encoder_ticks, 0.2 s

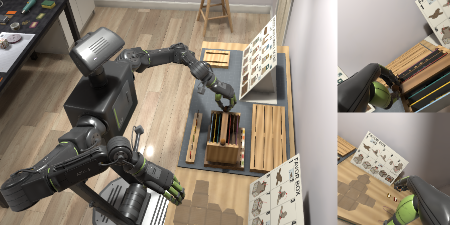R joints 16 114 13 122 104 -70 37, 374 -343 383, 0 0 -100, 100 0 0, 96, tips 15 -12 123, 21 106 124, 4 106 125, -13 107 122, -28 104 102. L joints 51 53 -44 125 42 -89 58, 482 223 188, 8 -5 -100, -99 -8 -8, 9, tips 16 -37 123, 26 -60 126, 5 -62 126, -10 -43 56, -22 -42 51. Torso joints 464. Base. Camera 602 -838 1332, -23 63 -74, 96 27 -7
2226,3343,2193,3437,3233,1252,2465,96,15,-12,123,21,106,124,4,106,125,-13,107,122,-28,104,102,2623,2655,1548,3465,2531,1038,2712,9,16,-37,123,26,-60,126,5,-62,126,-10,-43,56,-22,-42,51,464,0,0,2048

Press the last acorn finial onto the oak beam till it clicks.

2226,3343,2192,3437,3233,1252,2465,96,15,-12,123,21,106,124,4,106,125,-13,107,122,-28,104,102,2622,2657,1550,3467,2532,1039,2712,7,16,-36,123,26,-61,126,5,-63,126,-10,-43,56,-22,-42,51,464,0,0,2048
